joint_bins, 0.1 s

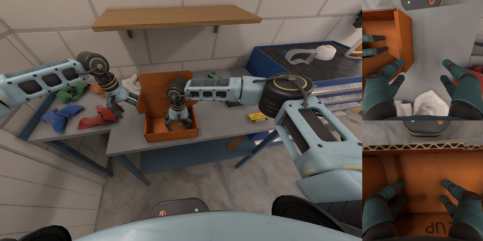R joints 90 18 -103 86 -89 77 156, 482 -31 16, 1 0 -100, -2 100 0, 73, tips 19 -44 130, 19 45 130, -19 47 131, -19 -43 131. L joints 102 46 -103 91 -73 78 135, 516 180 110, 0 -20 -98, -3 98 -20, 73, tips 19 46 131, 19 -43 131, -19 -46 131, -19 46 131. Torso joints 639. Base. Head -6 52. Camera 126 -6 512, 61 -7 -79, -10 -99 0

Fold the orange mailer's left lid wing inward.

128 128 128 128 128 128 128 163 128 128 128 128 128 128 128 128 128 128 128 128 130 131 127 142 120 121 140 178 128 128 128 128 127 128 128 128 128 128 128 128 128 128 128 128 128 128
